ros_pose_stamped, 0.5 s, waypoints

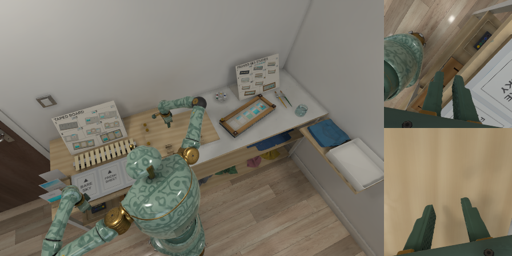R 480 -408 78, -1 -1 -100, 97 -24 -1, 36. L 343 328 146, 0 1 -100, 100 2 0, 14. Base. Camera -324 152 1382, 40 -41 -82, -73 -69 -1
right_pose: {position: {x: 0.4802, y: -0.4075, z: 0.0777}, orientation: {x: 0.786, y: 0.618, z: -0.007, w: 0.000}}
right_gripper: {position: 0.0364}
left_pose: {position: {x: 0.3428, y: 0.3277, z: 0.1464}, orientation: {x: -0.699, y: -0.715, z: -0.003, w: 0.001}}
left_gripper: {position: 0.0139}
base: {forward: 0.0000, left: 0.0000, turn_left: 0.000}

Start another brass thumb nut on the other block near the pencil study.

right_pose: {position: {x: 0.5972, y: -0.2625, z: 0.0676}, orientation: {x: 0.689, y: 0.725, z: -0.001, w: -0.002}}
left_pose: {position: {x: 0.3426, y: 0.3279, z: 0.1463}, orientation: {x: -0.699, y: -0.715, z: -0.002, w: 0.000}}
base: {forward: 0.0000, left: 0.0001, turn_left: 0.000}
